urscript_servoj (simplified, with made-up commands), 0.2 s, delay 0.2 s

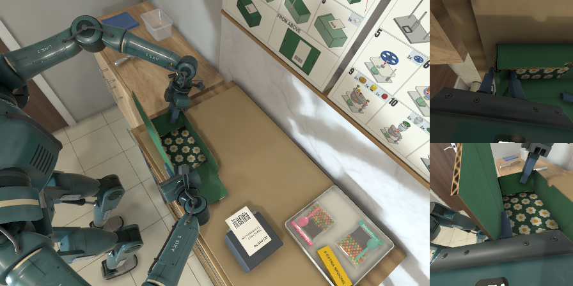R joints 74 66 -94 104 -26 49 -94, 413 -138 80, -4 93 -37, 100 5 3, 3. L joints 101 6 -123 54 -43 89 28, 502 58 62, -41 -6 -91, -14 -98 13, 30. Torso joints 358. Base. Camera 354 -522 815, 27 46 -85, 88 -47 2
right: servoj([1.2967, 1.1454, -1.6371, 1.8228, -0.4552, 0.8575, -1.6470])
right: rq_move(249)
left: servoj([1.7678, 0.0979, -2.1496, 0.9377, -0.7442, 1.5599, 0.4813])
left: rq_move(186)
set_torso([0.358])
set_base([0.000, 0.000, 0.0000])

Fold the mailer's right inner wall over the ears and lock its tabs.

right: servoj([1.3018, 1.1432, -1.6437, 1.8217, -0.4672, 0.8547, -1.6347])
right: rq_move(255)
left: servoj([1.7233, 0.0102, -2.1983, 0.8163, -0.6912, 1.7438, 0.6443])
left: rq_move(198)
